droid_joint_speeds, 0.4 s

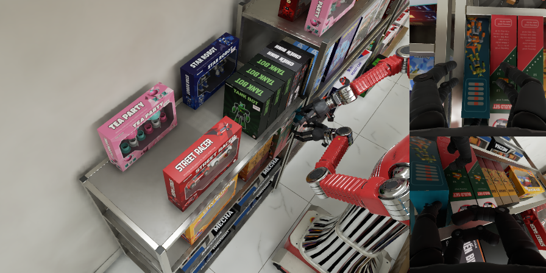R joints 78 55 -99 124 35 -37 -18, 506 -95 281, 54 53 -65, -46 84 30, 37, tips 14 -74 146, 18 -22 98, -18 74 147, -18 22 98. L joints 42 -8 -90 75 -23 -84 3, 501 -161 149, 89 -1 -46, 0 100 -1, 78, tips 18 48 147, 18 -46 147, -18 -46 147, -18 46 147. Torso joints 464. Camera 182 963 1472, 40 -46 -79, -76 -65 0

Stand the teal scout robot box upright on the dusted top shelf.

[0.33, -0.13, -0.13, -0.15, 0.94, -0.15, -0.07, 0.71, 0.000, 0.000, 0.000, 0.000, 0.000, 0.000, 0.000, 0.000, 0.000, 0.000, 0.000, 0.000, 0.08, 0.02, 0.08, 0.18, 0.08, -0.12, -0.14, 0.38, 0.000, 0.000, 0.000, 0.000, 0.000, 0.000, 0.000, 0.000, 0.000, 0.000, 0.000, 0.000, -0.001]
